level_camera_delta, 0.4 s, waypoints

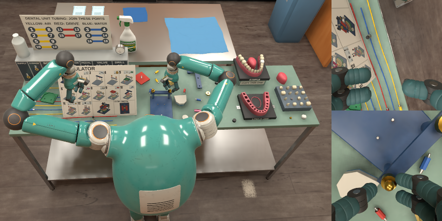R 102 1278 1098, 0 100 0, -73 0 69, 21, tips 0 -20 146, 12 18 147, -12 18 147. L -362 1078 858, 0 100 0, -25 0 -97, 32, tips 0 25 129, 12 -24 130, -12 -24 130. Base. Camera 1387, 5 81 59, 100 -6 0

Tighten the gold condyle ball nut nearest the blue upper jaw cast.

R500510500500466500500t500500500i500500500m500500500 L500500500500500500501t500501500i500500500m500499500 B500500500
